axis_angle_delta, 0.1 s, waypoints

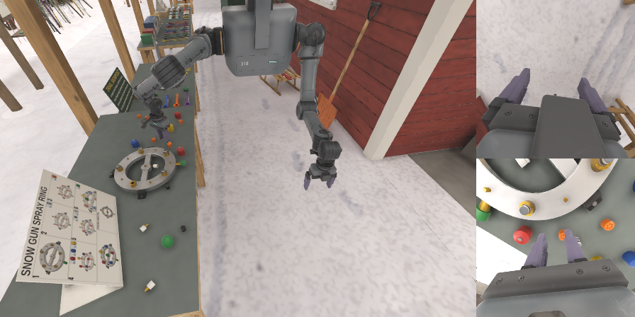R 166 -525 91, 0 0 -100, -53 -85 0, 34. L 542 206 48, 0 0 -100, 0 -100 0, 94. Base. Camera 1157 -175 832, -73 4 -69, 8 100 -3

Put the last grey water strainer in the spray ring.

right position: -2.3 -0.2 -0.3; rotation: 0.01 0.00 1.00 5.3
left position: 0.0 0.0 0.0
